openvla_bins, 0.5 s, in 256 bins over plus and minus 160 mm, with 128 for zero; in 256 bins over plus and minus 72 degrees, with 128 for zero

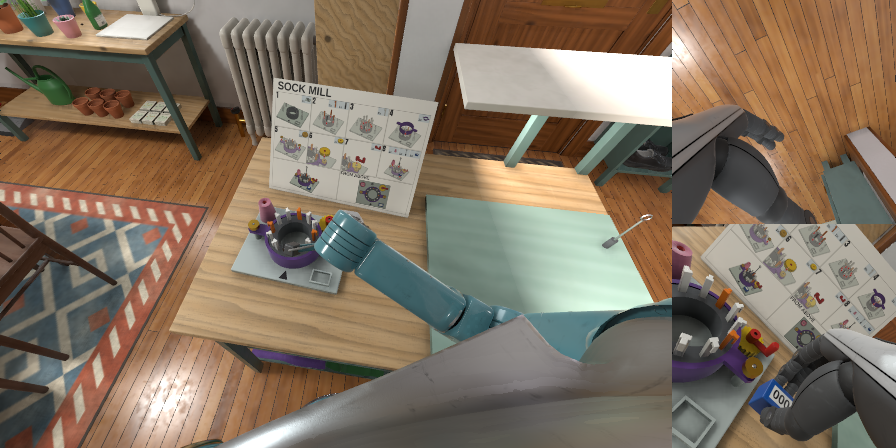R 20 53 626, 0 59 81, 21 -79 57, 21, tips 16 29 124, 21 65 125, 4 64 126. L -248 861 347, 15 92 -36, 18 -39 -90, 96, tips 15 12 123, 21 -106 124, 4 -106 125. Base. Head -21 54. Camera 1428, 0 -59 -81

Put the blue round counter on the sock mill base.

88 161 146 128 128 129 16 128 128 128 128 128 128 128 128 128 128 128 128 128 128 128 255 128 128 128 128 128 128 128 128 128 128 128 128 128 128
